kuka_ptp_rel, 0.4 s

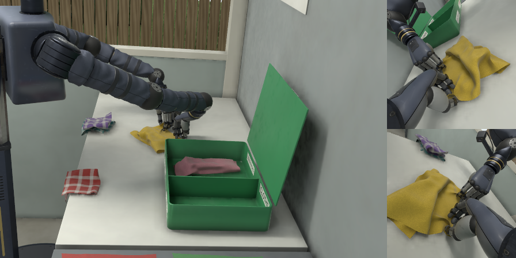R joints 62 3 -63 28 94 -70 -87, 618 -26 16, 0 0 -100, -13 99 0, 15, tips 15 33 125, 21 68 126, 4 59 126, -12 55 122, -27 57 109. L joints 67 25 -91 53 118 -53 -76, 603 113 16, 1 0 -100, -6 100 0, 15, tips 15 -32 124, 21 -68 126, 4 -57 126, -13 -56 122, -27 -57 109. Torso joints 746. Base. Camera -294 -1586 832, 49 78 -39, 86 -50 8

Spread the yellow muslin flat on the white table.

R: GRIP(7.3)
R: SET_thumb({thumb_x 0.2, thumb_y 5.7, thumb_z 0.3})
R: SET_middle({middle_x 0.0, middle_y 2.2, middle_z 0.3})
R: SET_ring({ring_x 0.0, ring_y -5.5, ring_z 0.1})
R: SET_little({little_x -0.1, little_y -6.1, little_z 0.1})
L: PTP_REL {A1 -0.01, A2 0.03, A3 0.02, A4 0.00, A5 0.02, A6 -0.01, A7 -0.05}
L: GRIP(8.9)
L: SET_thumb({thumb_x 0.5, thumb_y -6.2, thumb_z 0.1})
L: SET_middle({middle_x -0.1, middle_y -2.0, middle_z 0.0})
L: SET_ring({ring_x 0.0, ring_y 6.1, ring_z 0.1})
L: SET_little({little_x -0.1, little_y 6.1, little_z 0.1})
